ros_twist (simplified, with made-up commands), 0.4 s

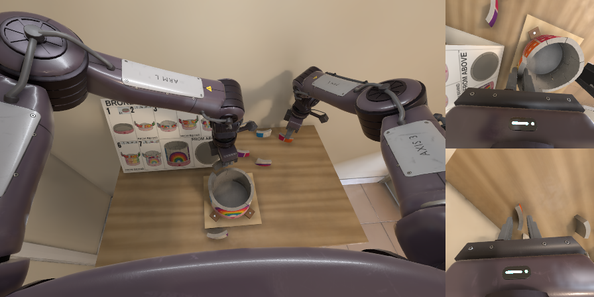R 630 -339 55, 1 3 -100, -86 51 1, 30. L 456 -38 144, 0 1 -100, -97 -24 0, 10. Base. Camera 130 -9 700, 56 -4 -82, -8 -100 0

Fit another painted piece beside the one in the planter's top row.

right_twist: {linear: {x: 0.001, y: 0.000, z: -0.002}, angular: {x: 0.00, y: 0.00, z: 0.00}}
right_gripper: {position: 0.030}
left_twist: {linear: {x: 0.001, y: -0.002, z: -0.012}, angular: {x: 0.00, y: 0.00, z: 0.00}}
left_gripper: {position: 0.000}
cmd_vel: {linear: {x: 0.000, y: 0.000}, angular: {z: 0.000}}
